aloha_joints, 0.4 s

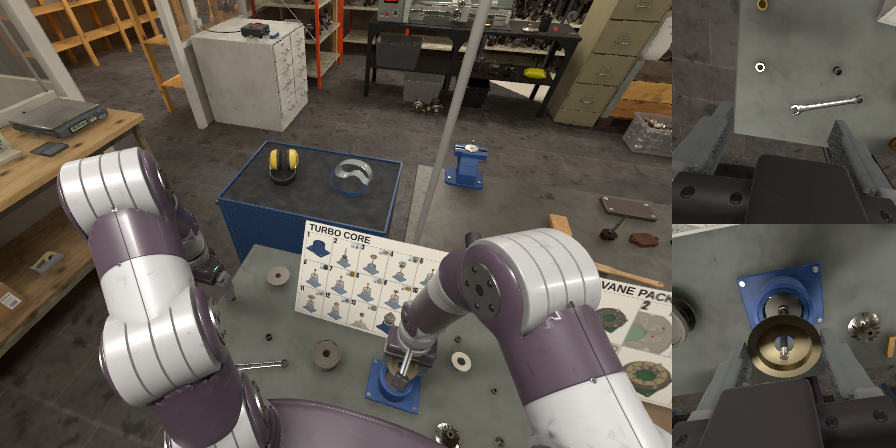R joints -29 11 45 110 -1 13 30, 308 -53 1043, 1 0 -100, 0 -100 0, 68. L joints 43 18 26 104 0 32 -43, 322 433 1113, 0 0 -100, 0 -100 0, 94. Torso joints 884. Base. Camera 19 24 1762, 67 19 -72, 28 -96 0
[0.749, 0.317, 0.452, 1.815, 0.000, 0.558, -0.749, 1.00, -0.502, 0.198, 0.787, 1.919, -0.016, 0.230, 0.517, 0.73, 0.884, 0.000, 0.000, 0.000]

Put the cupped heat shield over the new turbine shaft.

[0.750, 0.317, 0.452, 1.816, 0.000, 0.558, -0.750, 1.00, -0.502, 0.345, 0.864, 1.824, -0.039, 0.098, 0.540, 0.62, 0.884, 0.000, 0.000, 0.000]
